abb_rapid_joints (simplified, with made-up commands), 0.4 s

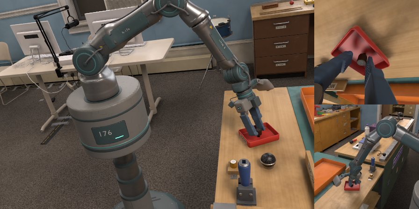R joints -72 59 93 -57 16 91, 287 607 35, 31 22 -92, -57 82 1, 38. Torso joints 302. Camera 1228 185 751, -88 3 -47, 14 97 -19
MoveAbsJ [-72.0,59.3,93.3,-57.1,15.8,91.4], v10, fine, tool0;
g_MoveTo 37.7;
Set_torso [301.6];

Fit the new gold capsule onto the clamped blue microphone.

MoveAbsJ [-72.0,58.7,93.5,-56.0,16.1,90.3], v20, fine, tool0;
